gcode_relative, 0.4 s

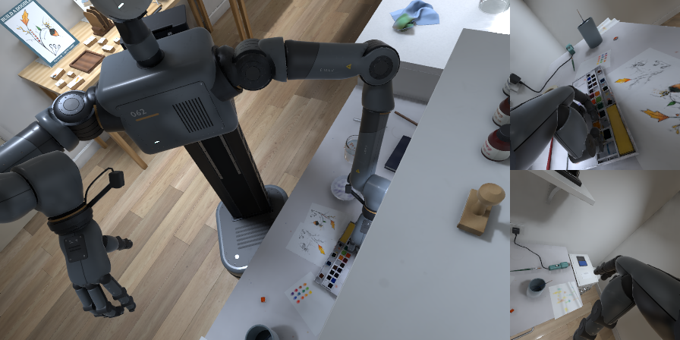R 494 -107 1258, 0 0 -100, 100 0 0, 96, tips 17 -13 122, 29 106 123, 6 107 125, -18 107 121. L 379 394 750, -4 -3 -100, -81 59 2, 3, tips 17 -31 108, 25 -57 109, 6 -44 70, -13 -41 62. Base. Camera 710 230 1796, -56 -9 -82, 17 96 -22

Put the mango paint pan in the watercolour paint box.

T2 G91 G1 X0.0 Y0.0 Z0.0 A0.0 B0.0 C0.0 S5.4
T2 M100 (thumb) -0.5 4.0 0.8
T2 M100 (index) 0.0 -4.7 1.5
